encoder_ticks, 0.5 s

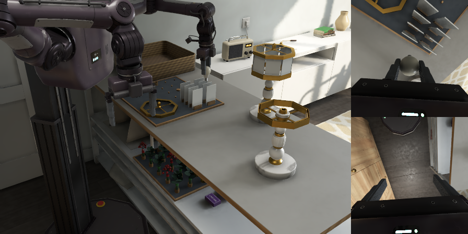R joints 159 54 -143 125 -78 33 -169, 383 -277 1120, 0 0 -100, 69 72 0, 110. L joints 107 86 -111 94 -84 -1 86, 406 513 968, 4 2 -100, 19 98 3, 42. Torso joints 766. Base. Camera 772 -1070 1594, -28 83 -48, 95 31 -1
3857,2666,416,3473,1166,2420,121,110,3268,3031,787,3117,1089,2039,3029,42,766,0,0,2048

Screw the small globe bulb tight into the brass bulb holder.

3858,2665,417,3472,1165,2423,121,110,3594,2947,461,3215,1094,2121,3180,32,766,0,0,2048
